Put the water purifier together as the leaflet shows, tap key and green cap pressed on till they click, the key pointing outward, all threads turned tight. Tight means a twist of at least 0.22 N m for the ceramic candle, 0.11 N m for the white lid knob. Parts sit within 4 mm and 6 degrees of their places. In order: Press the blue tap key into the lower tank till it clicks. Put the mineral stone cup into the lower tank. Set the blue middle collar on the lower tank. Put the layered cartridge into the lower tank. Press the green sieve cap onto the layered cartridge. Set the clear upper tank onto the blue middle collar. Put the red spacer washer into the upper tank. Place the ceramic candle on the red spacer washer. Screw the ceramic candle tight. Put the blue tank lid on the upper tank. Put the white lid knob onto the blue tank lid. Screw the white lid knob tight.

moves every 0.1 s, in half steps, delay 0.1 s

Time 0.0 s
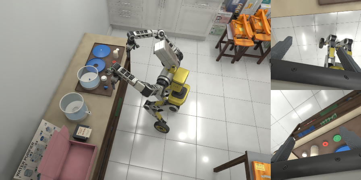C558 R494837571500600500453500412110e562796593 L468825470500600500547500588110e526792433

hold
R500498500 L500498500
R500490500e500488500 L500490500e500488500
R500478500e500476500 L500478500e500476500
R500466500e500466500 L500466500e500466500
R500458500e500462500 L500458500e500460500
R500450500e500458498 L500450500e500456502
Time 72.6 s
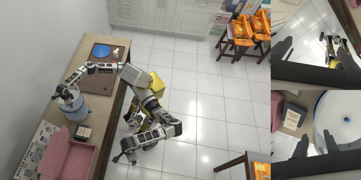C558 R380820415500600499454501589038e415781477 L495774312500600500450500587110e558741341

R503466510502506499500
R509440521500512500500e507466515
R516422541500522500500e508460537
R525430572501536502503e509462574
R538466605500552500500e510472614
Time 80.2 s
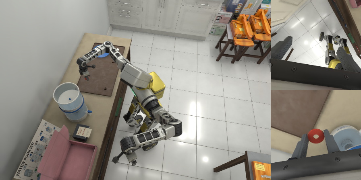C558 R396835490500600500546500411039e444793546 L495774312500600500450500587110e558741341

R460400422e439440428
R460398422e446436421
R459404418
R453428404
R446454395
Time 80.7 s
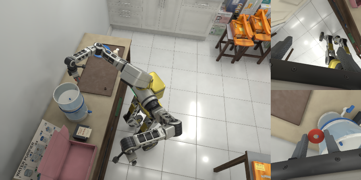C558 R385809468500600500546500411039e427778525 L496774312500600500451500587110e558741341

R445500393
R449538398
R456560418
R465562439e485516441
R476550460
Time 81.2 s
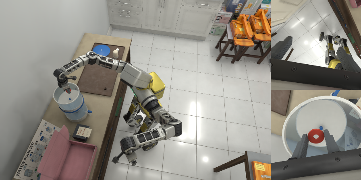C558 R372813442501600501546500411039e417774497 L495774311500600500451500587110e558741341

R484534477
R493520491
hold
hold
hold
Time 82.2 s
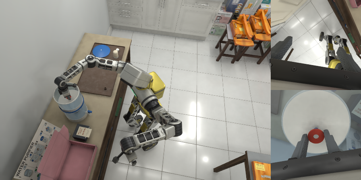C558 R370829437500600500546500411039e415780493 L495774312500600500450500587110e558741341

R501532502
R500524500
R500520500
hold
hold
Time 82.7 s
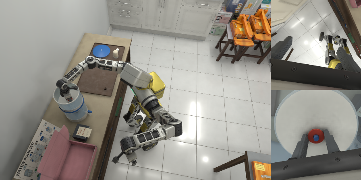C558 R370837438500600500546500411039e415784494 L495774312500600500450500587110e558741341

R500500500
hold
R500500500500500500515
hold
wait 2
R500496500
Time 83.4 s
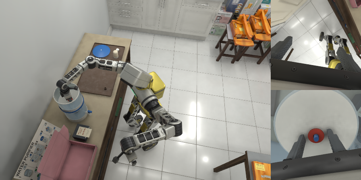C558 R370837438500600500546500411054e415784494 L495774312500600500450500587110e558741341

R500476500e503484498
R501450502e505472496
R505416509e507460499
R509392521500498500500
R518384539500494500500
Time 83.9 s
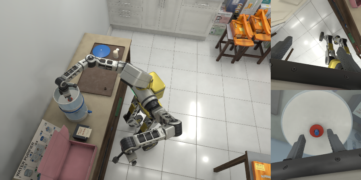C558 R370826438500600500546500411054e416779494 L495774311500600500451500587110e558741341

R527392558500490500503
R539430586500486500500
R550476610502482499503e532502609
R551516617500482497500
R549544609500484497500
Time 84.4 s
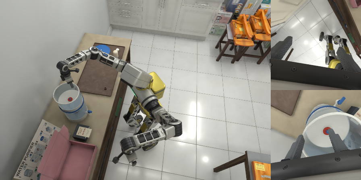C558 R379804457499600500555501416060e422772511 L496774311500600500450500587110e558741341

R543576591502486499500
R536604576502488499503
R531614569502488499500
R533612571499488498500
R538596582499488498500
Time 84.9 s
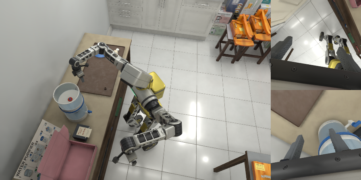C558 R389825481500600500565501424063e433787536 L495774312500600500450500587110e558741341

R544578595500486500503
R548554607500484500500
R554536615500482500500
R555526619502480499500e606544544
R555526619502480499503e607548533
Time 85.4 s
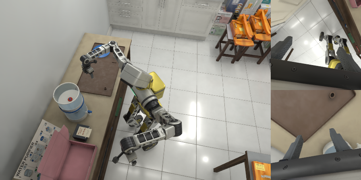C558 R403845511499600500577500436066e463801556 L495774312500600500450500587110e558741341

R555528619500482500500
R555528622500482500500
R555526622502480499500
R555526619502480499504e586520499
R555528619503482500500
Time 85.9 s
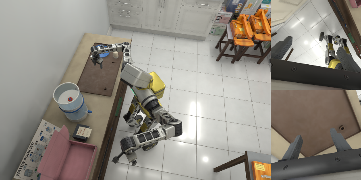C558 R416851541500600499586500449069e485807560 L496774312500600500450500587110e558741341

R555528619500482500500
R555526622502480499500e551502493
R553526621503480500503e541500494
R553528621501480502500e529498495
R553528621500480500500e513498497
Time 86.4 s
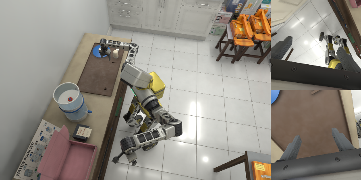C558 R433860577500600500594500466076e503809558 L495774312500600500450500587110e558741341

R552526619502482499500e500498500
R551526615503482500500e490498503
R543522601503484500500
R536518581501486502503
R523514558500490500500
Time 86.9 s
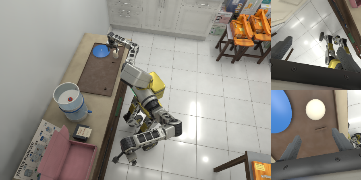C558 R446866604500600500598500481076e501809558 L496774312500600500450500587110e558741341

R514508537502494499500
R502504519503496500500
hold
R497500500
hold
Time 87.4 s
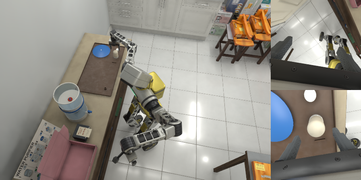C558 R450868614500600500599500486079e497808559 L495774312500600500450500587110e558741341

R500502500
R501520502
R503540500
R502550499
R500548500
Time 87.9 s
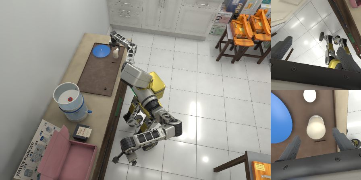C558 R450872614500600500599500486079e497810559 L495774312500600500450500587110e558741341

R500546500
R500544500
R500540500
R500532500
R500518500
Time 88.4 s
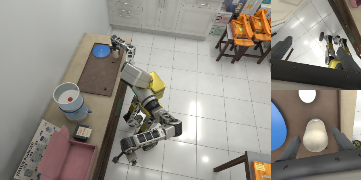C558 R450885613500600500599500486079e494816558 L495774312500600500450500587110e558741341

hold
R500500500
R500500500500500500460
R500500500500500500460
R500500500500500500460
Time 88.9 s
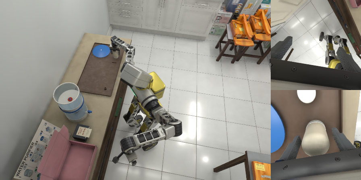C558 R450887613500600500599500486061e493817557 L495774312500600500450500587110e558741341

R500500500500500500460
R500500500500500500490
R500500500500500500490
R500500500500500500490
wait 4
R500476500
R497456492500498500500
R481452456500486500500
R462456418500472500500
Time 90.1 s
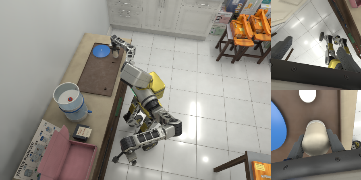C558 R450883613500600500599500487052e495815558 L495774312500600500450500587110e558741341

R450460394500466500500
R449460385499464498500
R446462382497462500500e512494499
R446462382497460500500e494496502
R445460383498460501500e485496504
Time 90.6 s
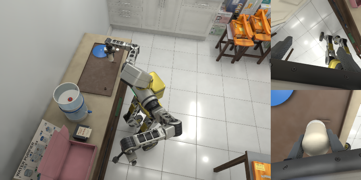C558 R437872586500600501599500517052e504811557 L495774312500600500450500587110e558741341

R443460382498462501500
R445460381499462498500
R446462382499462498500e443492509
R443462382498462501500
R445460383498462501500
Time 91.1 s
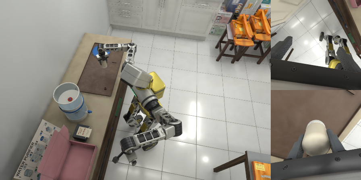C558 R423861555500600500586499551052e495809559 L495774312500600500450500587110e558741341

R446460382500460500500
R446462382500462500500e404482494
R447462384499462498500e398480486
R446460385497462500500e392472475
R446460385498462501500
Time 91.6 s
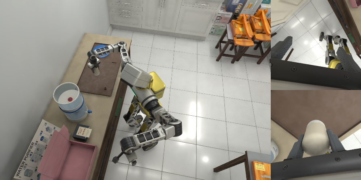C558 R407850520501600500560499580052e465802557 L495774312500600500450500587110e558741341

R446460385498462501500
R449458385500462500500
R451448391500466500500
R460422412498472501500
R468396433498478501500
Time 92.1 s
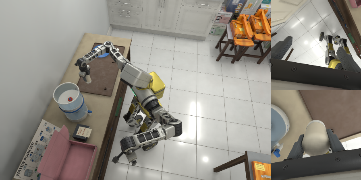C558 R395840492501600501532499595052e442793545 L495774312500600500450500587110e558741341

R474382444498482501500e453450446
R475380446500482500500e458440439
R475382446501482502500
R475386441501480502500
R469406431500476500500e470432417
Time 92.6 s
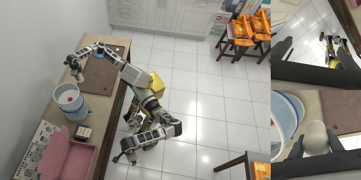C558 R387810476500600500514500599052e429779529 L495774312500600500450500587110e558741341

R462434415500474500500e479428408
R454464402498468501500e477448396
R449488393498464501500e475472383
R453502400501468502500e481488385
R460504417500474503500e489496397
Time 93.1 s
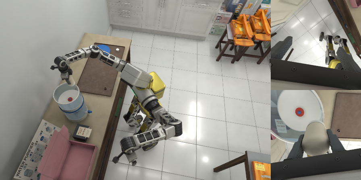C558 R376794452501600500486500599052e422764501 L496774312500600500450500587110e558741341

R473504442498482501500e495500422
R482502464500488500500
R489502483501494502500
hold
hold
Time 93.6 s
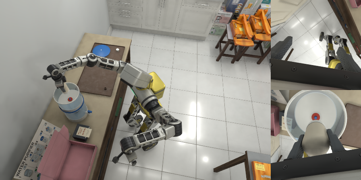C558 R370795437500600500471500596052e421764482 L495774311500600500451500587110e558741341

hold
R500520500
R500544500
R497562500
R497568500
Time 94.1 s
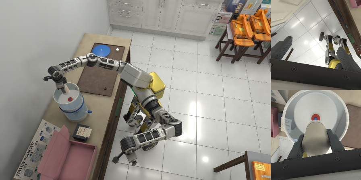C558 R370799437500600501471499596052e420766485 L496774311500600500450500587110e558741341

R499572498
R498572501e492526522
R498564501
R500554500
R502540499
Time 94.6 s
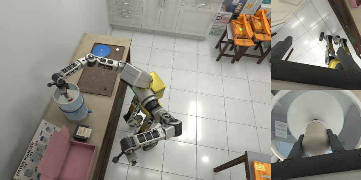C558 R369818437500600500471500596052e417774490 L495774312500600500450500587110e558741341

R500524500
R500510500
R500502500
hold
hold
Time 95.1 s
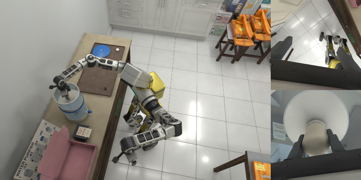C558 R369825437500600500471500596052e416777491 L495774312500600500450500587110e558741341

R500500500500520500500
R500500500500556500500
R500500500500584500500
R500500500500592500500
R500502500500592500500
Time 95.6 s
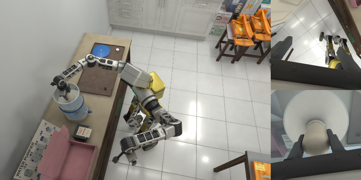C558 R369825437500600500515500599052e416777491 L495774312500600500450500587110e558741341

R500502500500592500500
R500502500500594500500
R500504500500594500500
R499502498500592500500
R499502498500592500500
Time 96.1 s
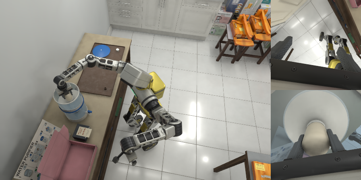C558 R369825437500600500589500545052e416777492 L496774312500600500450500587110e558741341

R499502498500594500500
R500502500500594500500
R499504498500592500500
R499502498500592500500
R499502498500592500500
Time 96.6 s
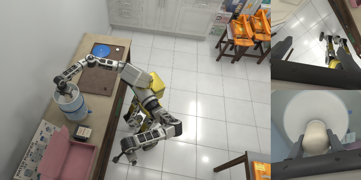C558 R369825437500600500595500469052e416778492 L496774312500600500450500587110e558741341

R497502500500594500500
R498502501500594500500
R498502501500592500500
R498502501500592500500
R498502501500594500500
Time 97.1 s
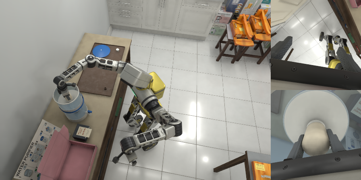C558 R369825437500600500538500408052e416778491 L496774311500600500450500587110e558741341

R498502501500594500500
R498502501500594500500
R498504501500592500500
R500504503500592500500
R498502504501594502500
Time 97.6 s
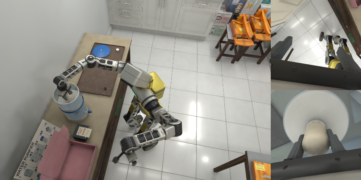C558 R369825437500600500447500415052e416779491 L496774311500600500450500587110e558741341

R498502504501594502500
R500504503501594502500
R500504503501592502500
R500502503501592502500
R500502503501594502500
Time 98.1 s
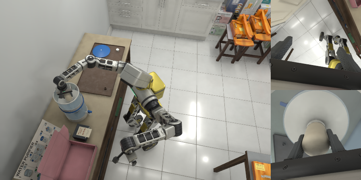C558 R369825437500600500403500478052e416779491 L495774311500600500450500587110e558741341

R500502503501594502500
R500504503501578502500
R500502503501542502500
hold
hold
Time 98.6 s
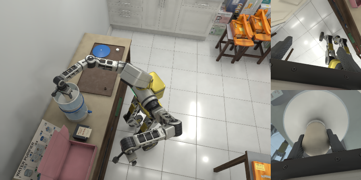C558 R369825437500600500408500539052e415779491 L495774311500600500450500587110e558741341

R501498502500500500513
R501500502500492500500
R501500502500452500500
R500500500501412502500
R500498500500394500500
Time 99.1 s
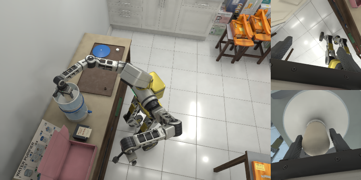C558 R369825437500600500401500517065e415780491 L495774312500600500450500587110e558741341

R498500501500390500500e500500500
R498500501500390500500
R500500500500390500500
R502500499500390500500
R500500500500390500500e500500500
